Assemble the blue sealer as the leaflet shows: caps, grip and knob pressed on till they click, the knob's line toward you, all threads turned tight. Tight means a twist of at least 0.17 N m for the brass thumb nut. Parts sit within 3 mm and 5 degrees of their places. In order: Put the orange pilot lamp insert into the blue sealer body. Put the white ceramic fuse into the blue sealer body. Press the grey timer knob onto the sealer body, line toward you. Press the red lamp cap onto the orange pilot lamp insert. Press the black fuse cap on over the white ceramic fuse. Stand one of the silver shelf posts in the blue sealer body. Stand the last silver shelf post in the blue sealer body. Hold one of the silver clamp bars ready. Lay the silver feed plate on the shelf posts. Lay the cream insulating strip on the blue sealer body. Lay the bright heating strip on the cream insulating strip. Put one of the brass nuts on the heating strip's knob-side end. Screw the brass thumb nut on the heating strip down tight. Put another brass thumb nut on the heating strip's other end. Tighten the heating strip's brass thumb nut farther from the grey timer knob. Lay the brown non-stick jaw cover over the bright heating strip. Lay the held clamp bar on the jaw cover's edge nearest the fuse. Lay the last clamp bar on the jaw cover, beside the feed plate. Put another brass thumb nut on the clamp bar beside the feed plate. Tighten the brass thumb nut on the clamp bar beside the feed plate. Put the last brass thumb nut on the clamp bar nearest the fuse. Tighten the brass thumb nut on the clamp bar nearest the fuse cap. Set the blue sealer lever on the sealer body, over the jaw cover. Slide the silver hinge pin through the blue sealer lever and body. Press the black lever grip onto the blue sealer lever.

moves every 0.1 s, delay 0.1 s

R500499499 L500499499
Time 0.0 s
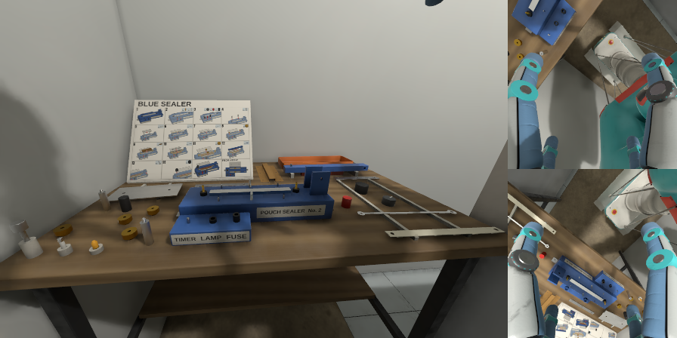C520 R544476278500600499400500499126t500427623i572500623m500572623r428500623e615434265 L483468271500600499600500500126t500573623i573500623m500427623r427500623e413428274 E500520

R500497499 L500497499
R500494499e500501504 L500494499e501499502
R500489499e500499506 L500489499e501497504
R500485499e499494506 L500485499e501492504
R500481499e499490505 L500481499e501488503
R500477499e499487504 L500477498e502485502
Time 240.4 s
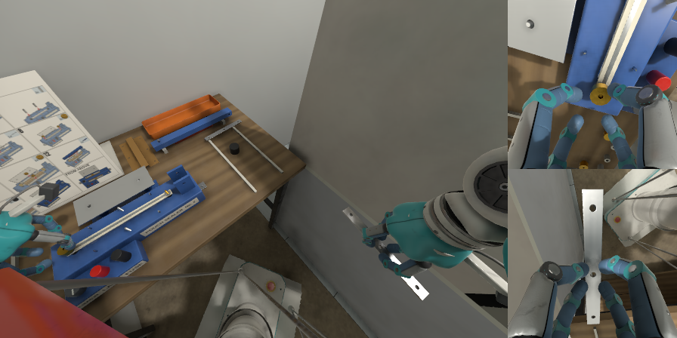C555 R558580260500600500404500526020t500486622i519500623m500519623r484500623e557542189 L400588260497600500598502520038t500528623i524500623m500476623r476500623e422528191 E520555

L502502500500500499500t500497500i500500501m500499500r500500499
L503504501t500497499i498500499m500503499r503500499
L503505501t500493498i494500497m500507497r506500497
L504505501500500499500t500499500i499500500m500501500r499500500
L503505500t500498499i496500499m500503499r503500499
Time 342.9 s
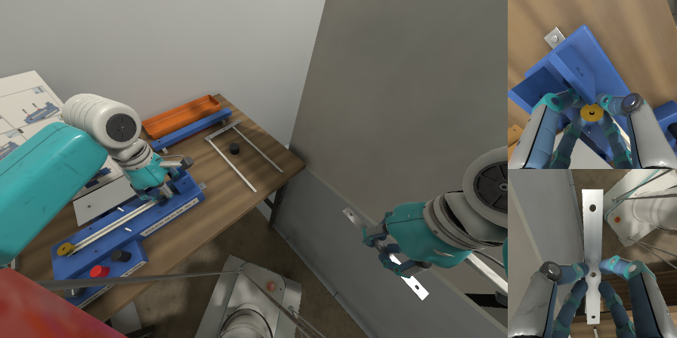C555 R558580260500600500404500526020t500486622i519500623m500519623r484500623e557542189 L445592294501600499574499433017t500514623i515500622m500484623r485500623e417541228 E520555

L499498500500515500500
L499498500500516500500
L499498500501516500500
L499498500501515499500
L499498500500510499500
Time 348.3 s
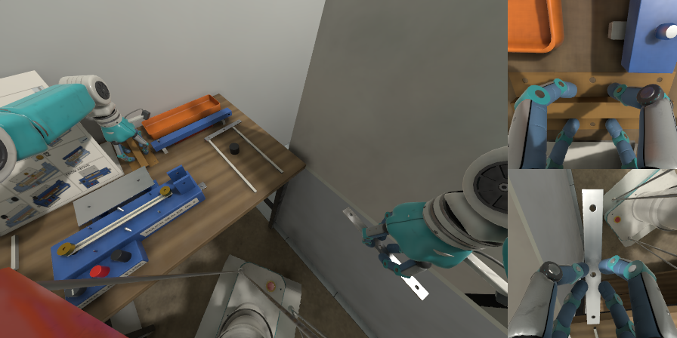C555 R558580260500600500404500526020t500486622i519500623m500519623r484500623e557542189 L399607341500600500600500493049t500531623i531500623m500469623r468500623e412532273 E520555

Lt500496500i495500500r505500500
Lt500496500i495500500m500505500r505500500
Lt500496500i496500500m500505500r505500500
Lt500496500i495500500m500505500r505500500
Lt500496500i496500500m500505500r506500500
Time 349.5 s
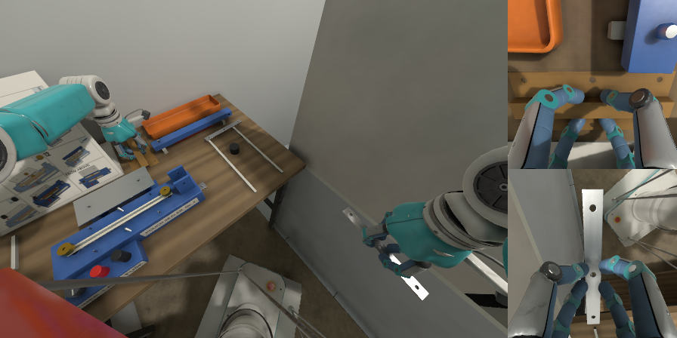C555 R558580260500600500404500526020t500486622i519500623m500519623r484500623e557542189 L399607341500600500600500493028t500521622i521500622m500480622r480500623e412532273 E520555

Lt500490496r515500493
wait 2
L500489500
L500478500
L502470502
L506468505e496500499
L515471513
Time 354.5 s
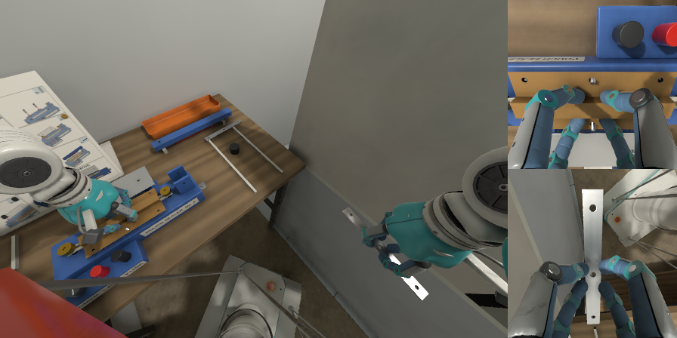C555 R558580260500600500404500526020t500486622i519500623m500519623r484500623e557542189 L424593278500600501489501401028t500521622i521500622m500480623r480500623e388527216 E520555

Li485501493m501514493r515501493
L499500500t500493498i490501496m501509497r510501496
L499501500i490501496m501509497r510501496
L500503500t500493497i490501496m501509497r510502496
L500504500i489502495m501510495r511502495
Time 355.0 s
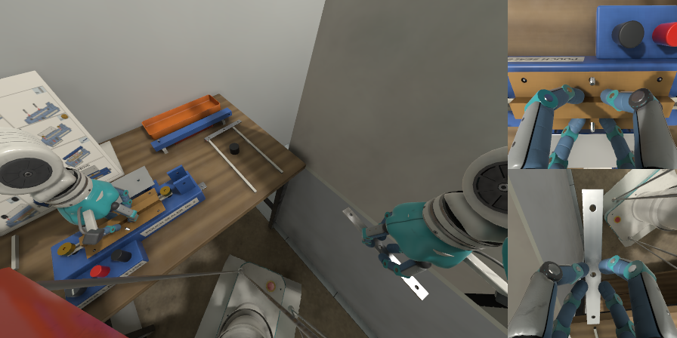C555 R558580260500600500404500526020t500486622i519500623m500519623r484500623e557542189 L424594278500600501489501401029t500521623i521500622m500479623r480500623e388527216 E520555

L500504500i489502496m501509496r510502496
L500503500i489502496m501509496r510502496
L500503500i489502496m501509497r510502496
L500504500i488502495m501510496r511502495
L500499500t500491496i487502494m501512495r513502494
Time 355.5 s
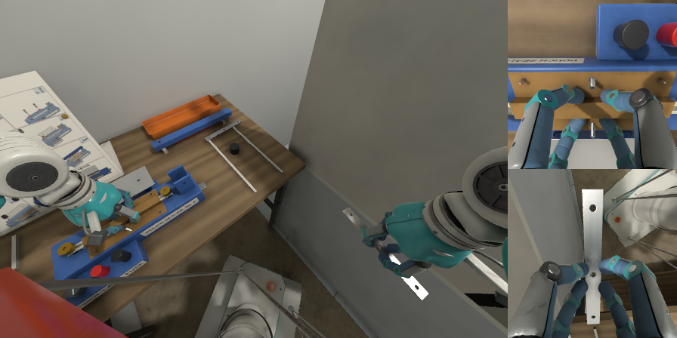C555 R558580260500600500404500526020t500486622i519500623m500519623r484500623e557542189 L424595278500600501489501401029t500521622i521500622m500479623r480500623e388528216 E520555

Li486502494m501512495r513502494
Li486502494m501512495r513502494
Li486502494m501512495r513502494
Li487502494m501512495r513502494
Li486502494m502512495r513502495
Lt500494498i491501497m501508497r509501497
L500498500t500499499i498500499m500502499r502500499
Lt500501500i501500500m500499500r499500500
Lt500502500i502500500m500498500r498500500
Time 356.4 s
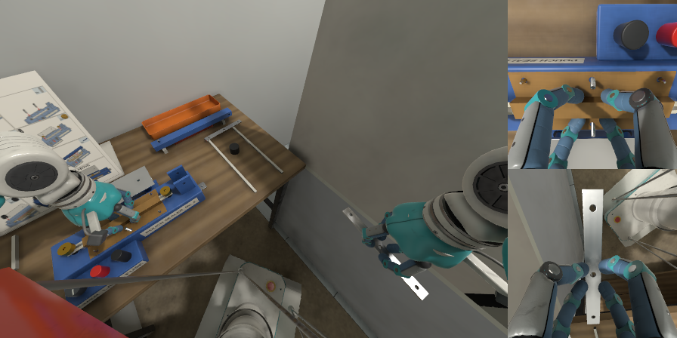C555 R558580260500600500404500526020t500486622i519500623m500519623r484500623e557542189 L424595278500600501489501401030t500522622i522500623m500479623r479500623e388528216 E520555

Lt500503500i503500500m500497500r497500500
Lt500505500i505500500m500494500r493500500
Lt500508500i508500500m500491500r491500500
Lt500505500i506500500m500493500r493500500
Lm500496500r497500500
L500496500r499500500
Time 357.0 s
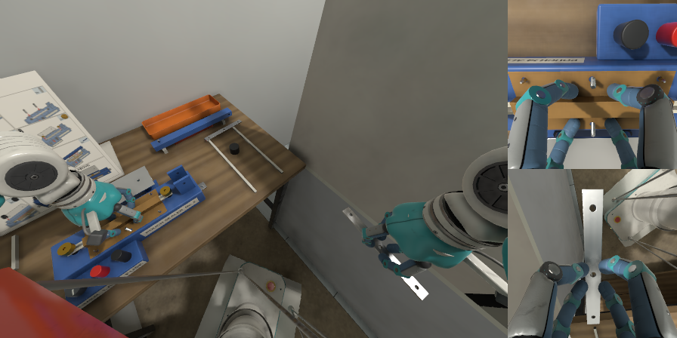C555 R558580260500600500404500526020t500486622i519500623m500519623r484500623e557542189 L424595278500600501489501401048t500531623i531500623m500469623r469500623e388528216 E520555

L500489500
L503480500
L511474502
L522471505
L535473507
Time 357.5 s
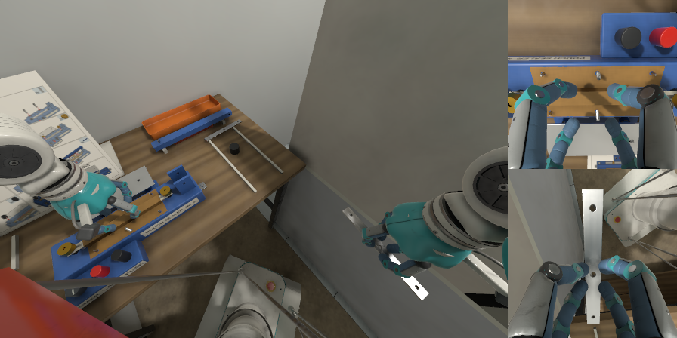C555 R558580260500600500404500526020t500486622i519500623m500519623r484500623e557542189 L428586279500600501489501401048t500531623i531500623m500469623r469500623e388528217 E520555

L546477509
L553483510
L557488511
L558493511499500500500
L556497511
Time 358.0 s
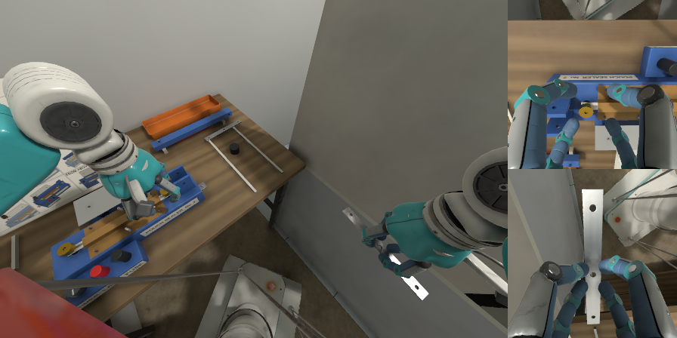C555 R558580260500600500404500526020t500486622i519500623m500519623r484500623e557542189 L457577284500600500489500401048t500531623i531500623m500469623r469500623e408539233 E520555

L551502510
L544505508
L533507505
L521507503
L510503501
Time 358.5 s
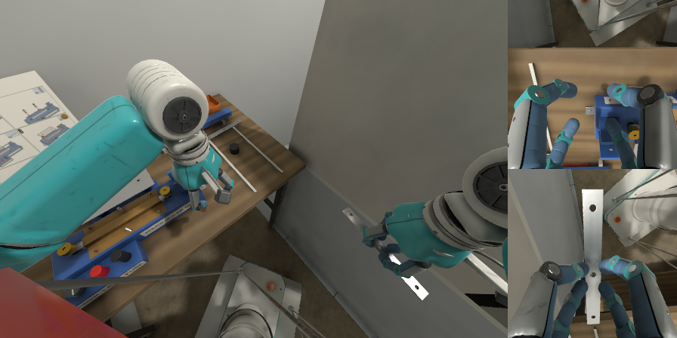C555 R558580260500600500404500526020t500486622i519500623m500519623r484500623e557542189 L477580288500600500489500401048t500531623i531500623m500469623r469500623e425542241 E520555

L503500500
hold
L499499500
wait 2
B500500502
B500500508
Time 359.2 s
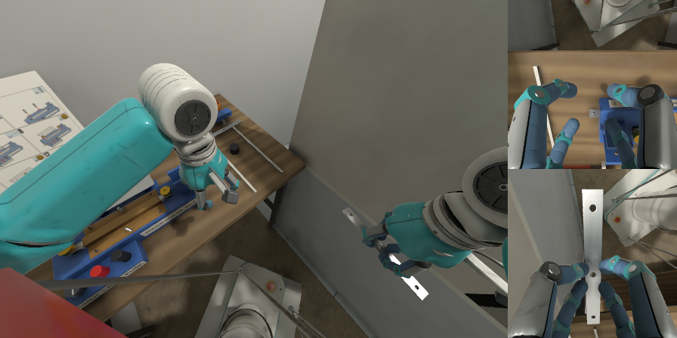C555 R558580260500600500404500526020t500486622i519500623m500519623r484500623e557542189 L478581288500600500489500401048t500531623i531500623m500469623r469500623e425542242 E520555

B500500516
B499500525
B499501533
L499499499 B499502539
R500499501 B499502545
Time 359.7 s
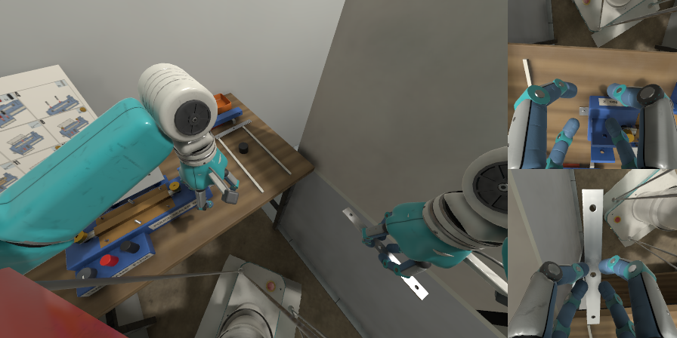C555 R558580260500600500404500526020t500486622i519500623m500519623r484500623e557542189 L478581289500600500489500401048t500531623i531500623m500469623r469500623e426542243 E520555

B500503553
B499503559
R499499500 B499504563
B499506569
L499499500 B499507574
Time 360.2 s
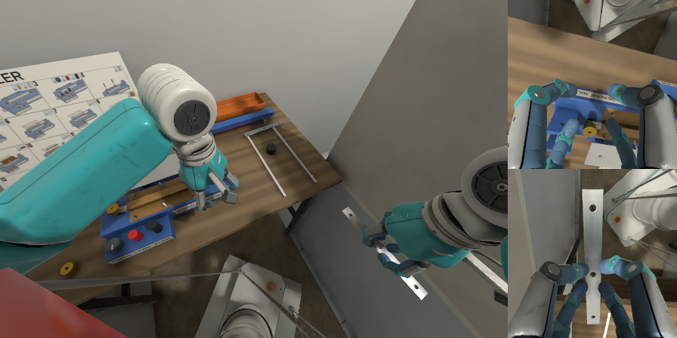C555 R558580260500600500404500526020t500486622i519500623m500519623r484500623e557542189 L478581288500600500489500401048t500531623i531500623m500469623r469500623e425542242 E520555

R500498501 B498508579
R500498500 B499509582
B498511583
B498513585
B498514588
